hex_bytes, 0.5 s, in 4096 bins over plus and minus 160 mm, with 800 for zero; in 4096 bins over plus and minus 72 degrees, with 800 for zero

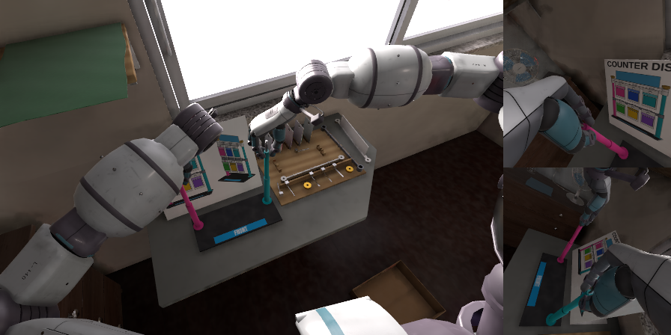R 20 572 536, 1 100 0, -100 1 0, 8, tips 21 44 154, 30 73 155, 6 71 155. L -242 572 439, 0 100 0, 98 0 -18, 9, tips 22 -41 153, 30 -70 155, 6 -71 155. Base. Camera 865, -4 77 64, 100 5 0

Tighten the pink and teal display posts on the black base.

80881680680E800B9EFFF8148DC7B880377B7CD7FF7D77DF7F18048017FD7FDAFFFFF80F7607CF7F686D7D27FE82F7E7800800800
